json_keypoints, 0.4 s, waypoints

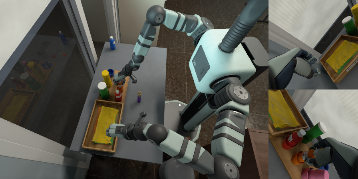R 551 -91 97, 0 -1 -100, 100 3 0, 26, tips 12 20 105, 17 58 105, 3 58 106, -10 53 102. L 563 277 257, 13 -5 -99, -96 25 -14, 24, tips 12 -21 104, 17 -58 105, 3 -58 105, -10 -58 102. Base. Camera 500 461 971, -5 -50 -87, -100 7 1
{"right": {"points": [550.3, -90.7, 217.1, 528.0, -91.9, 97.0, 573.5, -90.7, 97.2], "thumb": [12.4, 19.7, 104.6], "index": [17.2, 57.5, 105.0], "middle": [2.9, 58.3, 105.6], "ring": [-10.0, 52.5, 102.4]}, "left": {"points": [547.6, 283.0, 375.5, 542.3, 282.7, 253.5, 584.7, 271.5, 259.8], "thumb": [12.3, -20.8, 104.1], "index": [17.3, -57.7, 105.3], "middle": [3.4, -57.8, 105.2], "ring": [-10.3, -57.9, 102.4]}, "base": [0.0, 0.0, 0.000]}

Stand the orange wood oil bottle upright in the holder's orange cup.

{"right": {"points": [549.8, -90.9, 211.5, 535.0, -92.0, 91.4, 565.5, -91.2, 91.6], "thumb": [13.1, 36.8, 100.3], "index": [17.2, 48.2, 102.7], "middle": [4.1, 51.2, 103.3], "ring": [-10.1, 52.5, 102.5]}, "left": {"points": [547.6, 283.0, 375.4, 542.1, 282.9, 253.5, 585.0, 271.5, 259.8], "thumb": [12.8, -20.0, 104.7], "index": [17.3, -58.2, 105.2], "middle": [3.4, -58.5, 105.8], "ring": [-10.3, -57.3, 101.9]}}
